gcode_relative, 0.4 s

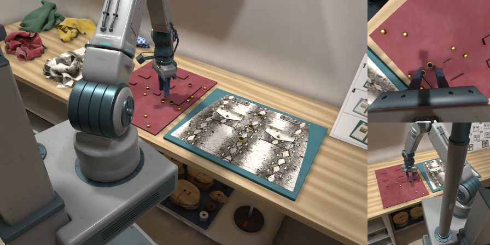R 473 252 66, 0 1 -100, 33 95 1, 34. Base. Camera -211 -485 712, 58 53 -62, 70 -72 4

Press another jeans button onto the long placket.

G91 G1 X0.2 Y3.1 Z-0.9 A-0.2 B0.1 C-0.1 S33.8
